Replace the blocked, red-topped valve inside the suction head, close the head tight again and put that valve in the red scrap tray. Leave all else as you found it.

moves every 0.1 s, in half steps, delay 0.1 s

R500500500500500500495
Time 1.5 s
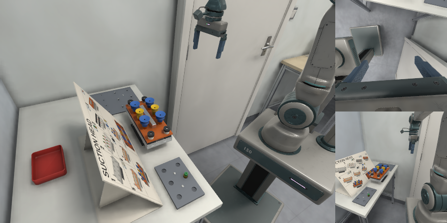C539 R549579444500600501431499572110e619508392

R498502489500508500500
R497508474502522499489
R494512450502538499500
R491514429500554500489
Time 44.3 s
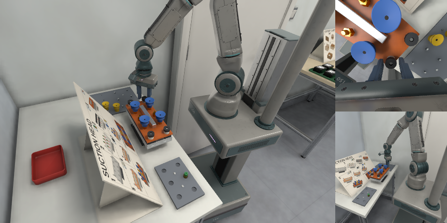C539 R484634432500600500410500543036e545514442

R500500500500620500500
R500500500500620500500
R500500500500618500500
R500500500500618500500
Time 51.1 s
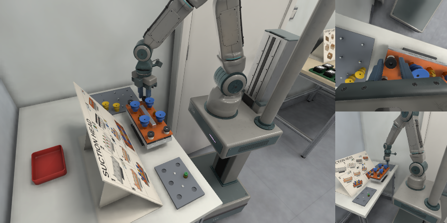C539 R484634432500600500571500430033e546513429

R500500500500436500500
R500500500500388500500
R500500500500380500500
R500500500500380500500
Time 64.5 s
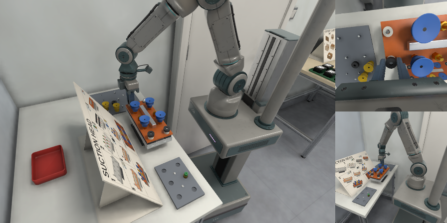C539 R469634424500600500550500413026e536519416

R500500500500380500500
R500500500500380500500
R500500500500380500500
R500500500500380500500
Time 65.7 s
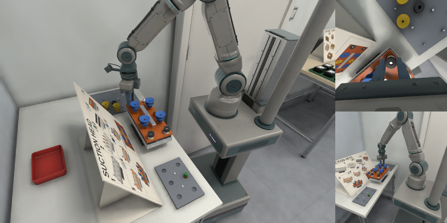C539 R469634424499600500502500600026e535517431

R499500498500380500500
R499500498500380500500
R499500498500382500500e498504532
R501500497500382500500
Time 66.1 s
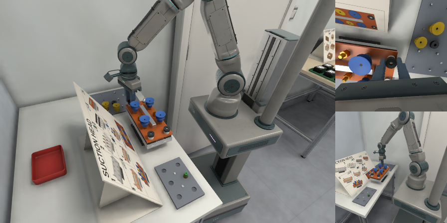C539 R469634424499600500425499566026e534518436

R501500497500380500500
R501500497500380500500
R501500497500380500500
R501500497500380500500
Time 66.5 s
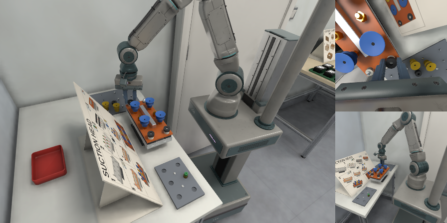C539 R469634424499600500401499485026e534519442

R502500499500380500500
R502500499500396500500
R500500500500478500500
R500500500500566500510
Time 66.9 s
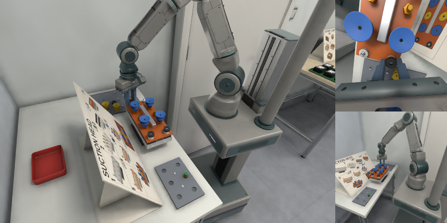C539 R469634424499600500438500421026e533520448

R499500498500610500500
R500500500500620500500
R501500502500620500500
R501500502500620500500
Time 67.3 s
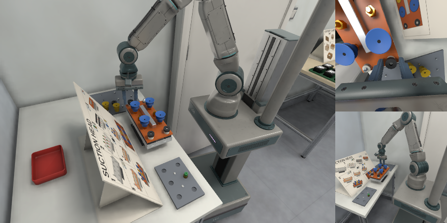C539 R469634424499600500401499487036e534519443

R500500500500620500500
R500500500500620500500
R500498500500620500500
R500498500500620500500
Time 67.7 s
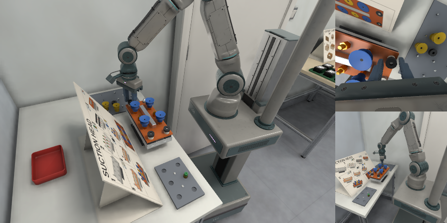C539 R469634424499600501426499568036e534518437

R500500500500618500500
R500500500500618500500
R500500500500620500500e500500484
R500500500500620500500
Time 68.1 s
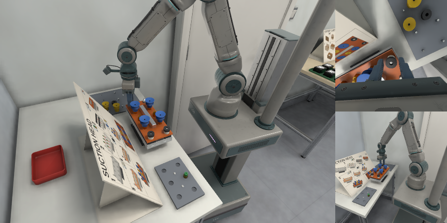C539 R469634424499600501504499600036e535518432

R500500500500620500500
R499500498500618500500
R500500500500618500500
R501500502500620500500
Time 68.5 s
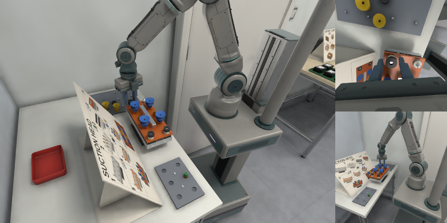C539 R469634424500600500572500569036e535518427

R500500500500620500500
R500500500500620500500
R500500500500620500500
R500500500500618500500
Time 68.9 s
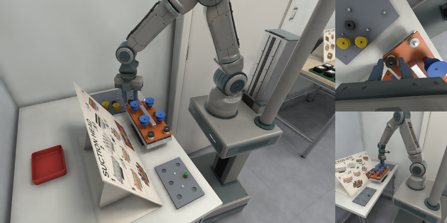C539 R469634424500600500598500478036e535518422

R500500500501618502500
R500500500501604502464
R500500500500524500500
R500500500499434498500
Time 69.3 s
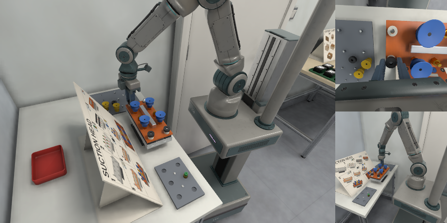C539 R469634424499600500556500417026e536519416

R500500500500388500500
R500500500500380500500
R500500500500380500500
R500500500500380500500
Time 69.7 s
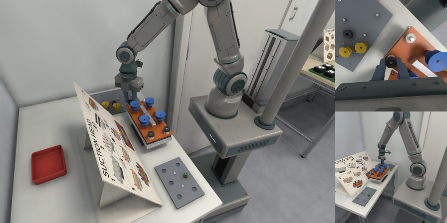C539 R469634424499600500598501480026e536518420

R500500500500380500500
R500500500500380500500
R500500500500380500500
R500500500500380500500e497500530
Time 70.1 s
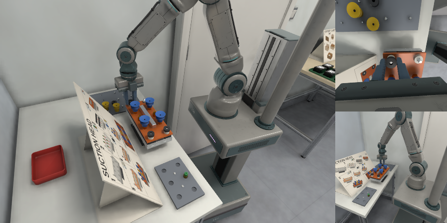C539 R469634424499600500578500563026e536518426

R500500500500380500500
R500500500500380500500
R500500500500380500500
R500500500500382500500
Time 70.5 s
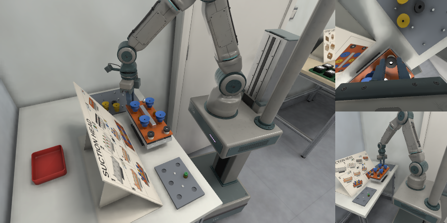C539 R469634424500600500502500600026e535517431

R499500498500382500500
R499500498500380500500
R499500498500380500500
R499500498500380500500
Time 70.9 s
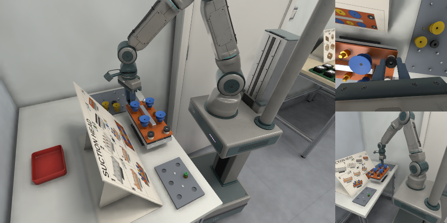C539 R469634424500600500425500566026e534518436

R499500498500380500500
R499500498500380500500
R501500497500380500500
R501500497500380500500
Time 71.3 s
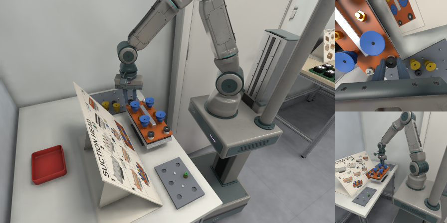C539 R469634425500600501401500485026e534518442

R501500497500380500500
R501500497500388500500e494510538
R501500497500430500500
R501500497500474500500
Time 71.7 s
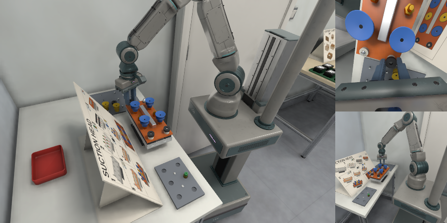C539 R469634425499600501443500418026e533520448

hold
hold
R502500499500548500510
R502500499500598500500
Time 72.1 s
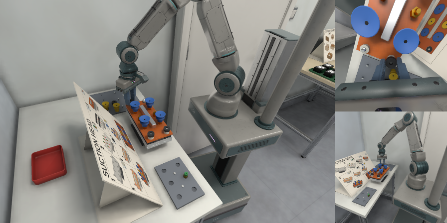C539 R469634425499600501445500417026e533520450

R502500499500620500500
R500500500500620500500
R499500503500620500500
R498500501500620500500
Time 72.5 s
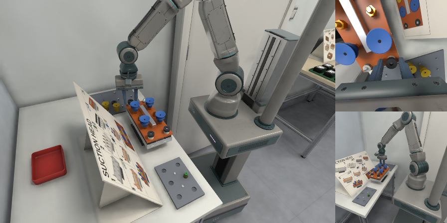C539 R469634424500600501401500487036e534519443

R500500500500620500500
R500500500500620500500
R501500502500618500500
R500500500500618500500
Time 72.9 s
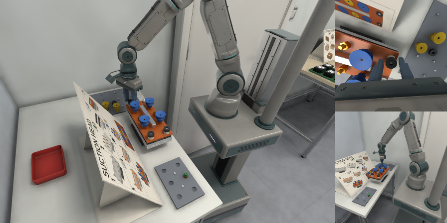C539 R469634424500600500426499568036e534518437

R500500500500620500500
R500500500500620500500
R500500500500620500500
R500500500500620500500
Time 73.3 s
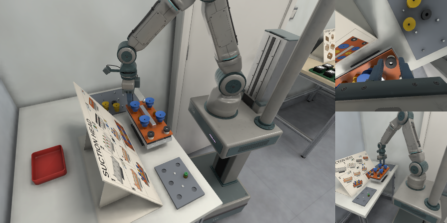C539 R469634424500600500505500600036e535518432

R500500500500618500500
R500500500500618500500
R500500500500620500500
R500500500500620500500e502500483
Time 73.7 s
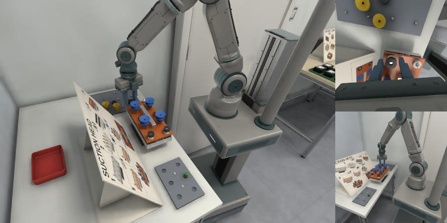C539 R469634424500600500579500561036e535518427

R500500500500618500500
R500500500500620500500
R500500500500620500500
R500498500500620500500
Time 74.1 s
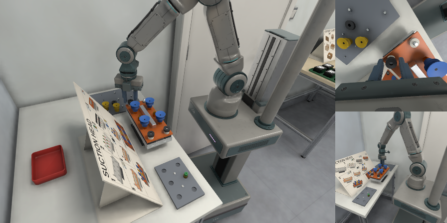C539 R469634424500600500598500478036e536518422

R501498502500618500500
R500500500500602500465
R502502499502522499500
R500500500502436499500
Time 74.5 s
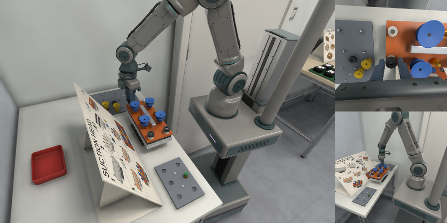C539 R469634424500600500556500417024e536518417

R500500500500390500500
R500500500500380500500
R500500500500378500500
R500500500500380500500
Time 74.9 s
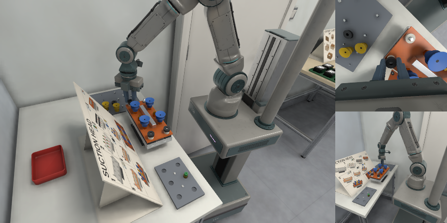C539 R469634424500600500598500480024e536518421

R500500500500380500500
R500500500500380500500
R500500500500380500500
R500500500500380500500
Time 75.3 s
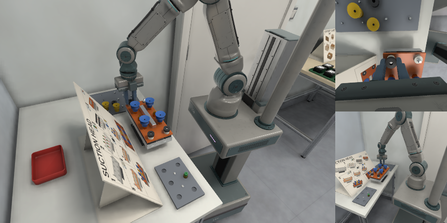C539 R469634424499600500578500563024e536517426

R500500500500380500500
R500500500500380500500
R500500500500382500500
R500500500500382500500
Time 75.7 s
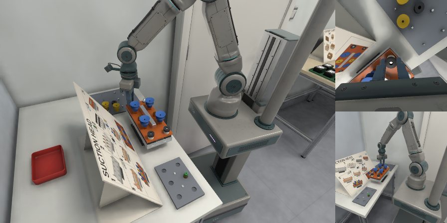C539 R469634424499600500502500600024e535517431

R500500500502380499500e497502530
R500500500502380499500
R500500500500380500500
R500500500500380500500
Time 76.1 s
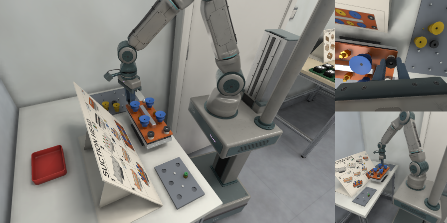C539 R469634424499600500425499566024e535518437

R500500500500380500500
R500500500500380500500
R500500500500380500500
R500500500500382500500
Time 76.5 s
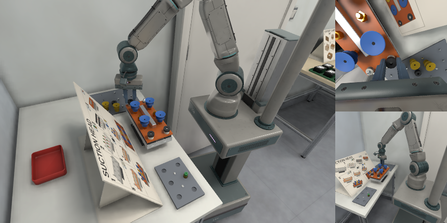C539 R469634424500600500401500485024e534518442

R500500500500382500500
R500500500500388500500
R500500500500428500500
R500500500500472500500
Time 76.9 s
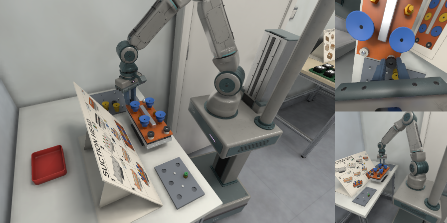C539 R469634424500600501443500418024e533520448

hold
hold
R500500500500550500511
R500500500500598500500
